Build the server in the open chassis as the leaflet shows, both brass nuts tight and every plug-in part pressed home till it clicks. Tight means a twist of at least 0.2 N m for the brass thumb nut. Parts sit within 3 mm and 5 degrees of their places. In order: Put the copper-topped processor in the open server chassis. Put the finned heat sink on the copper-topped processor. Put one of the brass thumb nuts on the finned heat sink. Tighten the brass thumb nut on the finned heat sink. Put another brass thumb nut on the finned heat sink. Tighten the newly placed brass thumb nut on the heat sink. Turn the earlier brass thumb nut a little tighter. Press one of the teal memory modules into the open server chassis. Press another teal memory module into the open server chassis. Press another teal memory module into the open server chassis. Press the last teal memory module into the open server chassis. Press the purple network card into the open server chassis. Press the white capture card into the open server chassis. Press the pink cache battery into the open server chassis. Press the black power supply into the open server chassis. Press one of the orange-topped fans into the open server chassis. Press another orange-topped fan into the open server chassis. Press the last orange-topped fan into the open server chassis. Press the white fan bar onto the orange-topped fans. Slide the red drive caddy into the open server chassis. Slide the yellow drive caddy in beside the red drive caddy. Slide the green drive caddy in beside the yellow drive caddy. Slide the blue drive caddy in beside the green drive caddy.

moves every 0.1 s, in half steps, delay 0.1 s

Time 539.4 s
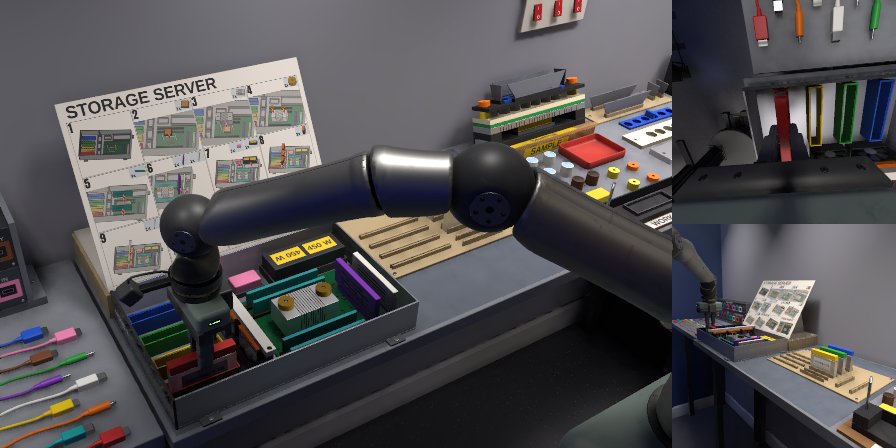C535 R467690439499600501447499585014e552605427

R502554499
hold
hold
R502534499
R500518500
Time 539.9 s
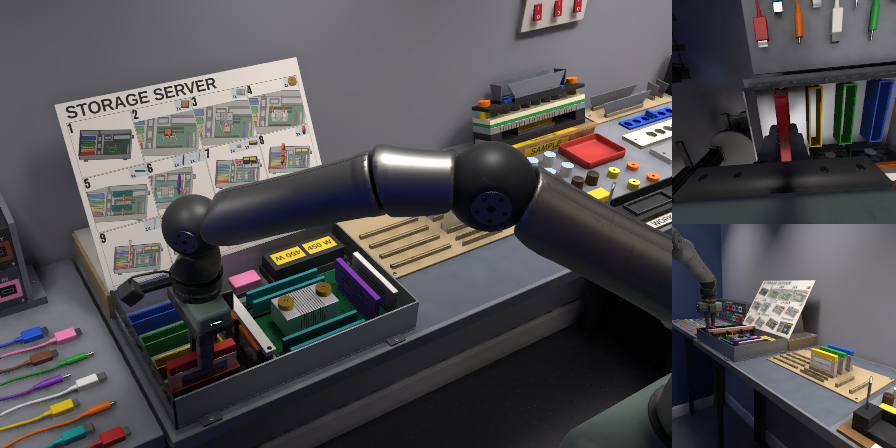C535 R466690439498600500447499585014e552605427

R500510500
R500504500501500497513
hold
R500502500
